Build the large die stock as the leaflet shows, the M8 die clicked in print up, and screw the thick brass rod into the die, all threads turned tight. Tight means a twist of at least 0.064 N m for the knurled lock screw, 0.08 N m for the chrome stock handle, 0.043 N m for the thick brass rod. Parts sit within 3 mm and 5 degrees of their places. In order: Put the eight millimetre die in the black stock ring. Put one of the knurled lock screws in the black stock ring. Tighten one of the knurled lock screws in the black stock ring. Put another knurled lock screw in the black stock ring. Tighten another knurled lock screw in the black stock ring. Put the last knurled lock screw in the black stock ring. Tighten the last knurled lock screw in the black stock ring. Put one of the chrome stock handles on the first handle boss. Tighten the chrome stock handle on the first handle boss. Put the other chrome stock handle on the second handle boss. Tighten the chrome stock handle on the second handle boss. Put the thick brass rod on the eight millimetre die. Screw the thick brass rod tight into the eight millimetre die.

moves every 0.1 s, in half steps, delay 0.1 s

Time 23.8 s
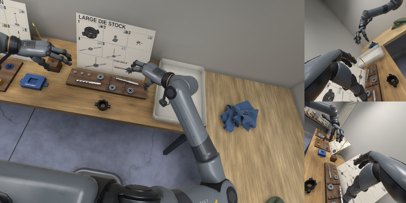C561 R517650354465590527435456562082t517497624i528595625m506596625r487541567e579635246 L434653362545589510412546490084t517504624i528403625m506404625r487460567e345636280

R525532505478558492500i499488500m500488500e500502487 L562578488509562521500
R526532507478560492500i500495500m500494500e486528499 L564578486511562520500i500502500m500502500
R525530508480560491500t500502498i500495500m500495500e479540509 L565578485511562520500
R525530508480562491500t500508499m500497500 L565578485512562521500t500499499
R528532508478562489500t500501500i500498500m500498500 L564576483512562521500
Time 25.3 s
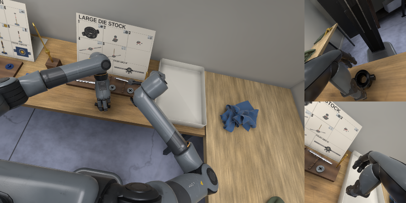C561 R532667357502600505528495596051t517513624i527581625m506581625r487540567e570645256 L474705351501600500473500596078t517501624i528406625m506406625r487460567e408639317

hold
R500500500
hold
L500506500
L500518500
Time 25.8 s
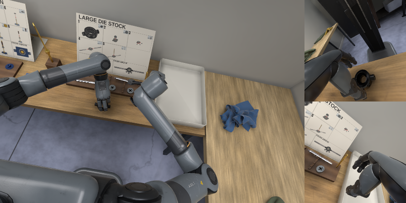C561 R532667357502600505528495596051t517513624i527581625m506581625r487540567e570645256 L474705351501600500472500596078t517501624i528406625m506406625r487460567e407639317

L500528497
L500532497
L502532499
L502530499
L502522499
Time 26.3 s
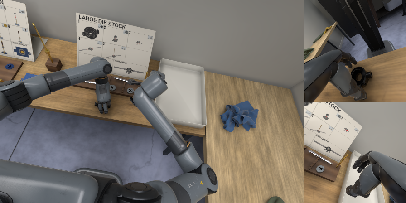C561 R532667357502600505528495596051t517513624i527581625m506581625r487540567e570645256 L475713351501600500472500596078t517501624i528406625m506406625r487460567e411640316

L502510499
hold
hold
Lt500496500i500505500m500505500
Lt500490500i499510500m500511500
Lt500489500i499512500m500512500
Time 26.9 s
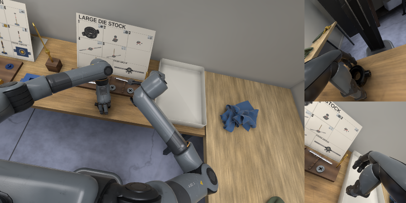C561 R532667357502600505528495596051t517513624i527581625m506581625r487540567e570645256 L475715351501600500472500596074t517499624i528409625m506408625r487460567e412641316

Lt500490500i499512500m500512500
Lt500491500i500505500m500505500
Lt500502500i500500499m500501500
Lt500495500i500502500m500502500r500500499
Lt501487499i500507500m500506499r500500497
Lt501480498i499510500m500509498
Lm500509498r500500497
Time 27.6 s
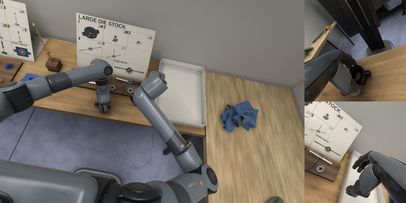C561 R532667357502600505528495596051t517513624i527581625m506581625r487540567e570645256 L475715351501600500472500596054t517489624i527418625m506419625r487460566e412641315

Lt501480497i499512498m500512497r500500497
Lr500500497
Lr500500497
Lt502480497i499511499m500511498r500500497
hold
